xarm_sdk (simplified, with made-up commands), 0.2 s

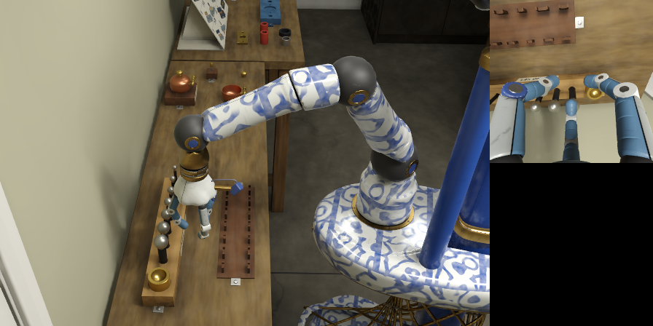R 471 277 167, 0 3 -100, 34 94 3, 40, tips 0 -28 146, 25 14 147, -24 14 146. Base. Camera 150 1090 1060, 19 -75 -63, -97 -26 1
arm.set_servo_cartesian([471.2, 276.7, 166.6, 178.5, -0.3, 160.2])
arm.set_gripper_position(242)
arm.move_thumb(0.0, -28.4, 146.3)
arm.move_index(24.8, 14.3, 146.6)
arm.move_middle(-24.1, 13.8, 146.4)
base.move(0.0, 0.0, 0.0)

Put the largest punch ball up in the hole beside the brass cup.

arm.set_servo_cartesian([419.5, 263.2, 176.3, 179.1, -0.6, 160.2])
arm.move_index(24.1, 13.8, 146.5)
arm.move_middle(-24.4, 13.9, 146.5)
base.move(-0.1, 0.1, 0.0)
